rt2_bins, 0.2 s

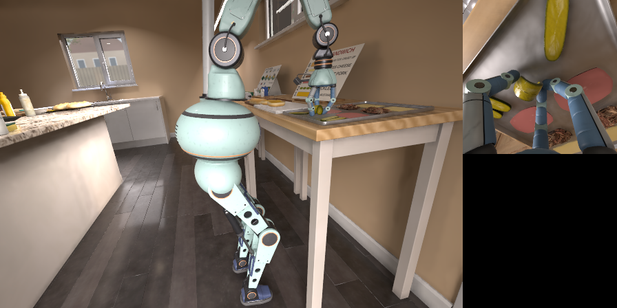R 297 -108 898, -1 0 -100, 94 33 -1, 29, tips 0 -45 146, 10 7 146, -6 7 146. Base. Camera -184 -825 1028, 16 93 -32, 98 -20 -9

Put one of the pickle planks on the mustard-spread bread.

0 128 128 129 128 128 128 188 128 128 128 129 129 129 125 127 129 128 128 128
